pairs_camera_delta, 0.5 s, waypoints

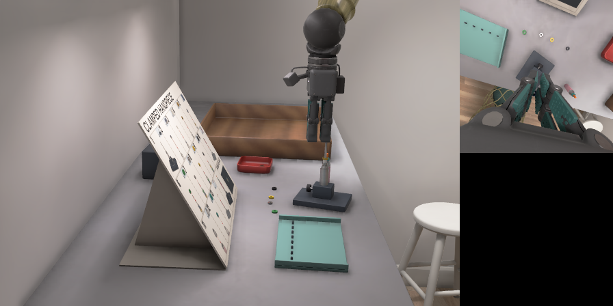R 199 -44 1352, -1 96 28, 3 -28 96, 8. Camera 497, 2 -96 -28

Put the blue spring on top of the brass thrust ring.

position x=+0 y=+4 z=+1 rotation rx=+0.3 ry=+0.0 rz=+0.2 grip=-3
